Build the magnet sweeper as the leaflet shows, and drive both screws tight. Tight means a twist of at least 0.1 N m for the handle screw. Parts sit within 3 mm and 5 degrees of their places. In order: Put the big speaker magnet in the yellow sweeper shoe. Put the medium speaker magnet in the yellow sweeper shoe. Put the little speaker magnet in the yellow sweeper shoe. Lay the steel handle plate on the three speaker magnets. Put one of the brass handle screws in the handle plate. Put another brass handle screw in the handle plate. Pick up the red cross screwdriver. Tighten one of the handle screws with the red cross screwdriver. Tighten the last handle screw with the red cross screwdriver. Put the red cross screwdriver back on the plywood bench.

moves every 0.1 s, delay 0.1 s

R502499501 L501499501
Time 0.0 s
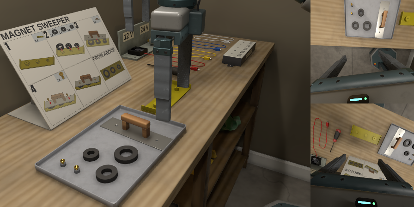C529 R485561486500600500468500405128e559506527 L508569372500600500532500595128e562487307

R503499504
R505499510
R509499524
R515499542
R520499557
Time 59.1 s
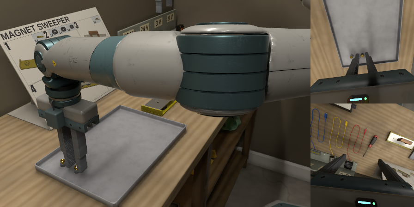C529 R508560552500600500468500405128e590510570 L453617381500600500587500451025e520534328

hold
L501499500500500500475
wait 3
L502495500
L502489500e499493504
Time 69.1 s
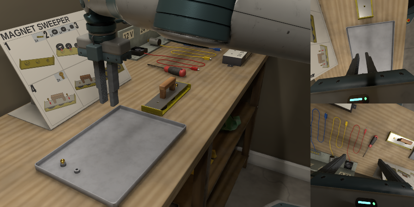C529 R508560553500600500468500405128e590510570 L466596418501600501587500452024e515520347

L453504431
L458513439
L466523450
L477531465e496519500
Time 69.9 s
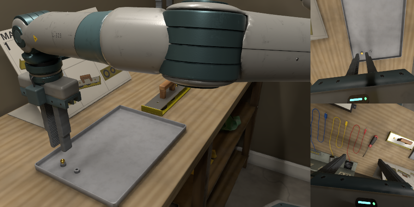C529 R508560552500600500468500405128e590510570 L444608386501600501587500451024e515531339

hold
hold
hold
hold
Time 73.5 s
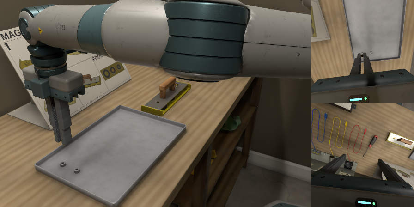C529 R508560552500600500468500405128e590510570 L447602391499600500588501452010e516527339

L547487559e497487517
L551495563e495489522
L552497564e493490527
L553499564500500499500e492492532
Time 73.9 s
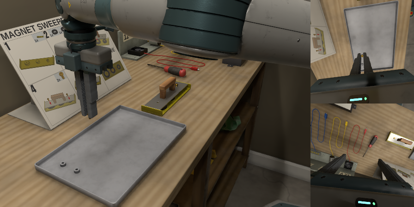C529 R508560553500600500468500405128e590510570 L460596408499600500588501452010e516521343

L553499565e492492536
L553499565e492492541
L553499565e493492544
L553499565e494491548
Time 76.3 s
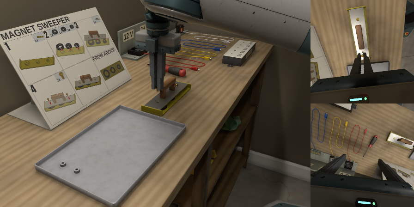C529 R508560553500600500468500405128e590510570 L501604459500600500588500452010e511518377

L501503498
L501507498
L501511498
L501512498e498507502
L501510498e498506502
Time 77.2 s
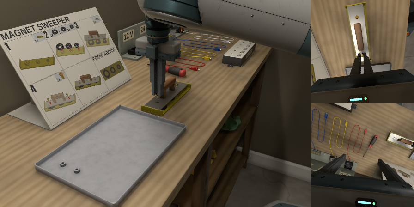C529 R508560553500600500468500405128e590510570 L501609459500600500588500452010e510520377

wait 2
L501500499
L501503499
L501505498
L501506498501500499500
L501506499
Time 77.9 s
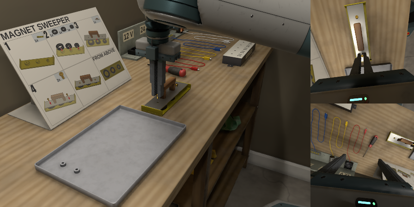C529 R508560553500600500468500405128e590510570 L501610459500600500588500452010e510521377

L501507499
L501507499
L501507499
L501506499
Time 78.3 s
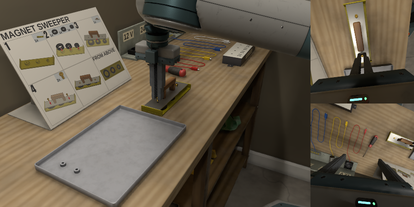C529 R508560553500600500468500405128e590510570 L501612459501600500588499452010e510523377

L501506499
L501506499
hold
hold
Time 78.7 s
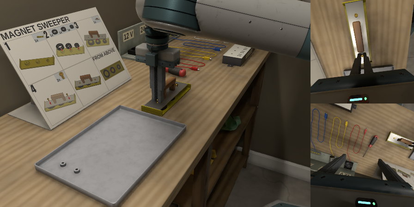C529 R508560553500600500468500405128e590510570 L501614459501600501588499452010e509524377

hold
L500499499
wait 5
L500499499500500501511
hold
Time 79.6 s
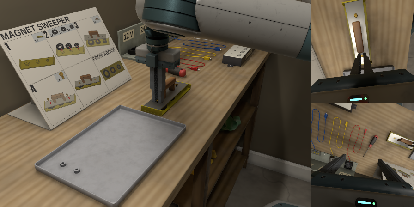C529 R508560553500600500468500405128e590510570 L501615459501600500587499452010e509524377

hold
hold
R502501497500500500460 L501497499
R503507495500501500460 L502491499
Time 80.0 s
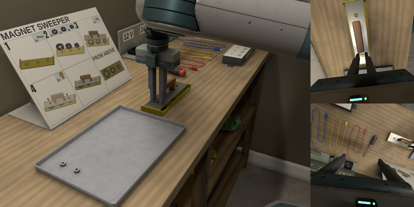C529 R508560553500600500468500405128e590510570 L501615459500600500588500452021e509524377

R504520488500504500460 L502478498
R506539478500510500460 L502459498
R508556469500515500460 L505442496504498499500e508473485
R510567463500518500500 L512432493511494498500e511471463
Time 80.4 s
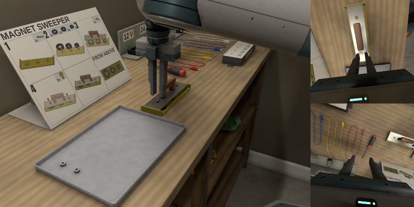C529 R509568549500600500462500407046e590512572 L501607459500600501588500452021e510521376

R510573464500519500500 L519429487518490496500e513478441
R509574468500520501500 L527431480523488494500e517485425
R508570475499518501500 L532434475525487493529
R505561484499515500500 L537437471526487492500
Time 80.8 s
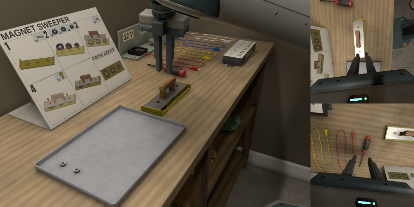C529 R512592538500600501443501418046e589521574 L507585454503598520592505462021e514512360

R504546491499510500500e493521500 L539439470526487491500
R502529496 L539441470525488490500
R501515498 L536446472523489490500
L531455476519491491500e529513444
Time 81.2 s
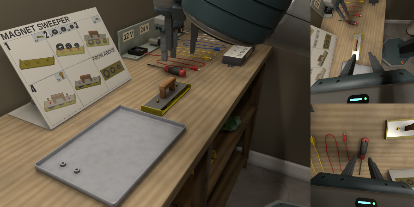C529 R512607535500600500434500425046e587528575 L519565445506588548597506477050e523513332

R501502500 L523466482514494493500e523510460
L515478489509496495500
L509488495
hold
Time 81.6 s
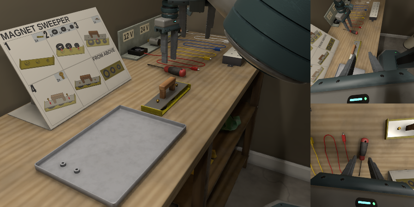C529 R513608535500600500434500425046e587529575 L526554439508579561599502485050e532516316

L503498499501500499500
hold
hold
L501499500
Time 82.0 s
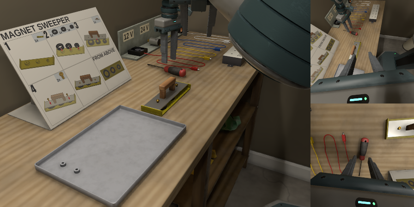C529 R512608535500600500434500425046e587529575 L526554439508578562599501486050e533517314

hold
R502503499
R503508498
R503516498
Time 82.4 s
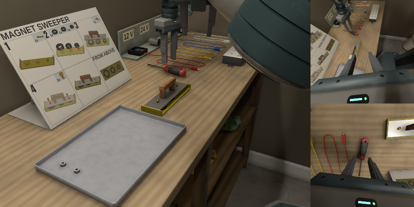C529 R513609535500600500434500425046e587529575 L526554439509578562599501486050e533517314

R503522498
R502526498
R502525499
R501518499
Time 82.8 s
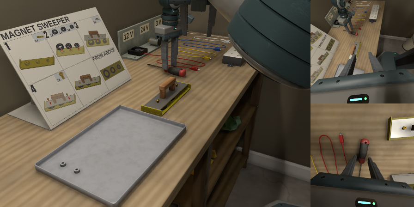C529 R513616534500600500434500425046e586532575 L526554439509578562599501486050e533517314

R501511500
R501505500
R501502500
R501500500500501500500
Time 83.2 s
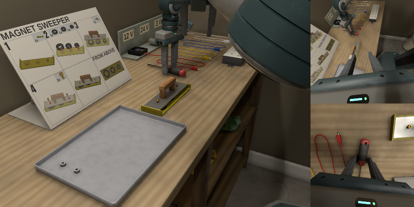C529 R513620534500600500434500425046e586535575 L526554439509578562599501486050e533517314

R501500500
hold
hold
R501499500500500500460
R501499500500500501460
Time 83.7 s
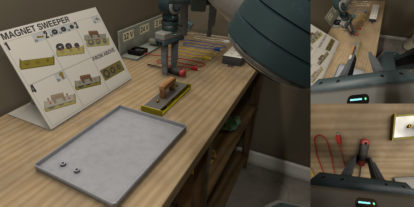C529 R513620534500600500434500425046e586535575 L526554439509578562599501486050e533517314

R501499500500500501472
hold
R501496500
R501489500
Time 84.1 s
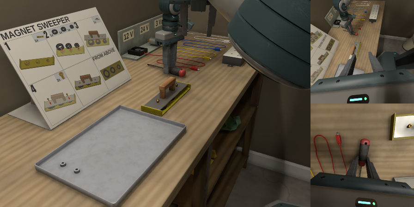C529 R513620534500600500434500425028e586535575 L526554439509578562599501486050e533517314

R501475499499501500500
R501454497496505500500e505479500
R503438490491510500500e511474503
R505431478486517500500
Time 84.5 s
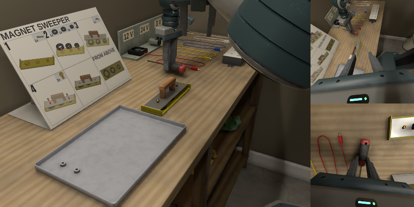C529 R513614534499600499432499426028e587532576 L526554439509578562599501486050e533517314

R509437461482522500500
R512449443479524499500
R516462429478525497500e505494502
R518473419476526495500e500500500
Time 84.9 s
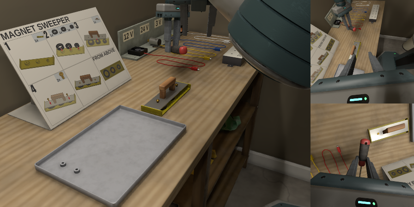C529 R515594523497598482418487444028e592525577 L526554439509578562599501486050e533517314

R519479414475526493500e498502499
R519482411474526492500e495506498
R520483412474524491500e493508497
R520483413475523489500e491508496
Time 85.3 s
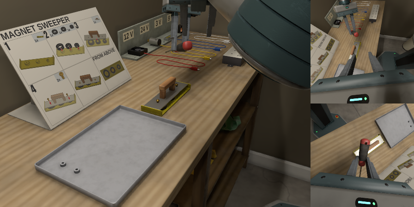C529 R520586496494591458405482474028e592524577 L526554439509578562599501486050e533517314

R519483418476521489500e489508494
R517484426478519489500e487507492
R515487438481515490500e488507493
R512490452485511492500e489506493
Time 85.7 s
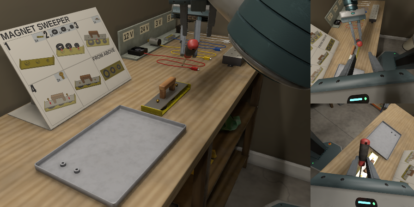C529 R526581470491578438401490503028e589525575 L526554439509578562599501486050e533517314

R509493466489508494500e492505495
R506496480493505496500e495505497
R504497489e497504499
Re498504500
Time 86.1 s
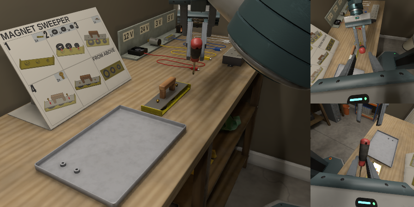C529 R529578457489569429401499514028e586526573 L526554439509578562599501486050e533517314

R501499498499500500500
hold
hold
hold
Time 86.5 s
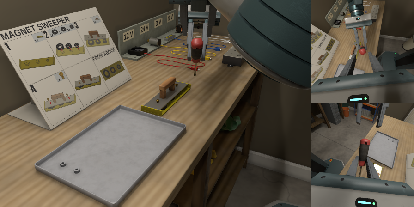C529 R529578455489568428401500515028e585527573 L526554439509578562599501486050e533517314

L502502503
L503507507
L505516514
L505523520500501500500
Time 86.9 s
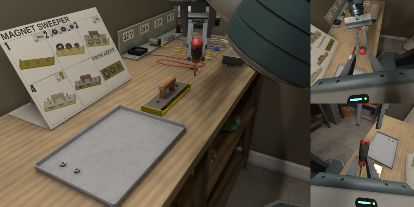C529 R529578455489568428401500515028e585527573 L527555440509578562599501486050e533517315

L506528525
L506531526501500499500
L506530525e485505521
L506527523501500500500
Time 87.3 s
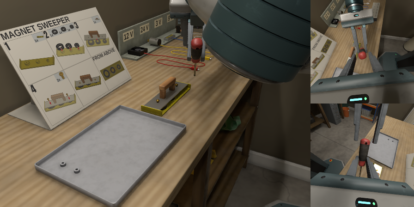C529 R529578455489568428401500515028e585527573 L528565448510578562599500485050e528519320

L505522519
L504517515
L503511509
L502506505
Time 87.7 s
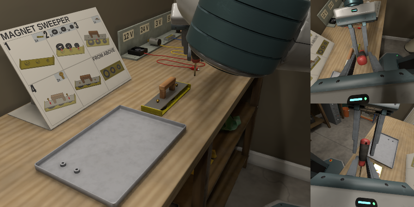C529 R529578455489568428401500515028e585527573 L529572454510577563599500485050e524520326

hold
R502499500 L501500501
hold
L501499500500500500460
L501499500500500500460
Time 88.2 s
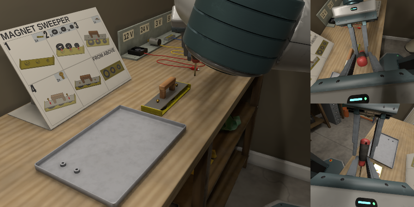C529 R529578455489568428401500515028e586527573 L529573455510577563599500485050e523520327

L501499500500500500460
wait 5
L502499501
hold
hold
hold
R501499500500500500516
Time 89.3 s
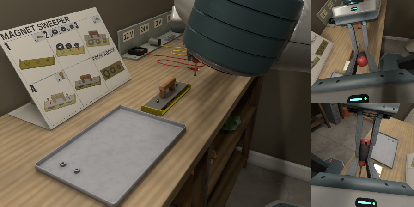C529 R529578456489568428401500515028e586527573 L529573455510577563599500485032e523520328

hold
L501499501
hold
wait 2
R502495504
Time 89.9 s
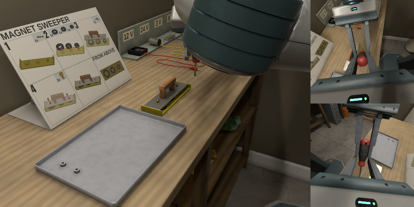C529 R529578456489568428401500515044e586527573 L529573455510577563599500485032e523520328

R503488512
R504479526500502500500
R505472541501505500500e532491521
R506479554501508500500e542493526
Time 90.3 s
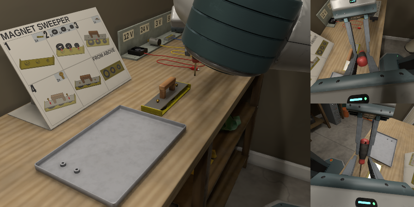C529 R530574460489568428401500516044e588527575 L529573455510577563599500485032e523520328

R505498563502510500500
R503521566501511500500 L501499501499498499500
R501542566502512499500 L500498504497496497500
R500555565501513499540 L497497511493488492500
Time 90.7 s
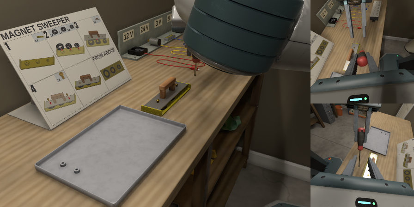C529 R531574480481569430404500527044e603527585 L529573455509577563599499486032e523520328

R500561564502514499540e542531522 L494495520486477485500e491467543
R498562558501514500537e536529517 L490492529480465480500e491452563
R496562547501513500500e526526511 L489490536476456477500e494444580
R494555531501510500500e512522506 L488489540474449478500e501441589
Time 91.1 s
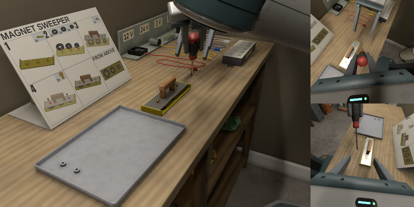C529 R529596502470570435410500543090e620539594 L526571463508587549596479521032e520507346

R493542514501507500500 L487488540474445481500e508444594
R494527502 L486488540474443484500e515449596
R496515497 L486487539475442488500e522456598
L487489539476442492500e527464599
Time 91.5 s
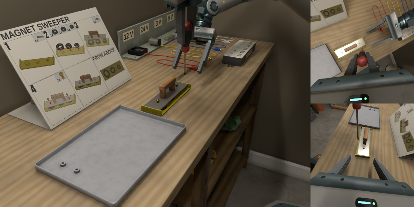C529 R527608506466570437412501548090e620543594 L522568475505596527565476572032e522493368

R499502497 L487491539478443496500e531474598
R500500498 L490495533482452499500
L493499523488467501500
L496502512494481501500
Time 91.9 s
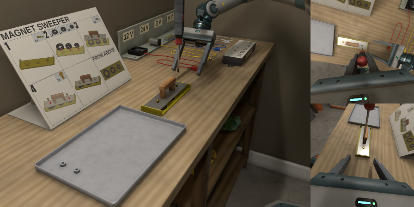C529 R527609506466570438412500548090e619543594 L518566488501600504510496599032e531483399

L498502504
hold
hold
hold
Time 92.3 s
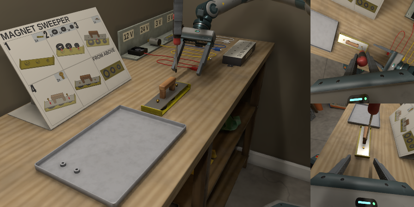C529 R527609505466571438412500548090e619543594 L517567490500600501499499600032e534483407

L501499500
hold
hold
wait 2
R501499498 L501499498
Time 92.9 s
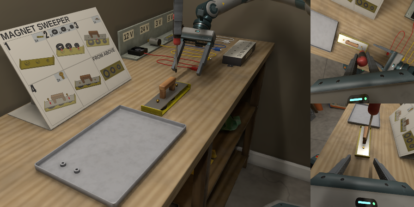C529 R527609505466570438412500548090e619543594 L517567490500600500499500600032e534483407

R500499497 L501499497
hold
hold
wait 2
R499502496 L500501498
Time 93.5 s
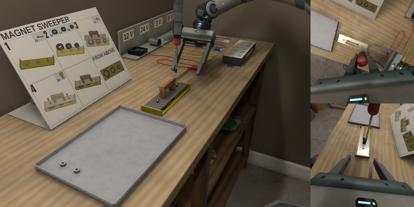C529 R527609505466570438412500548090e618543593 L517567490500600501499500600032e534483407

R497506493 L500504498
R493513487 L500508498
R490518483501501500500 L499511498
R490519482 L499513499
